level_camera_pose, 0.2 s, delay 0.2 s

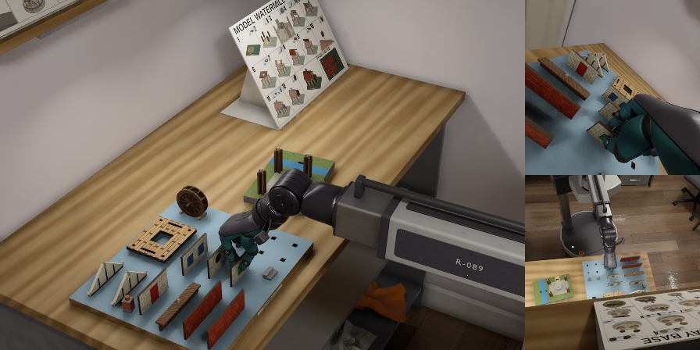R -63 1048 1241, 1 100 0, -87 1 49, 0, tips 15 39 122, 24 55 121, 6 55 123, -8 31 76, -18 32 68. Base. Camera 1954, -1 56 83, 100 2 0
R484762560501600500413501549000t500500500i500500500m500500500r500500500l500500500 B500500500

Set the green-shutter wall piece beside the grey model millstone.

R484757560501600500413501549000t502517492i498492497m499490495r500499494l501499495
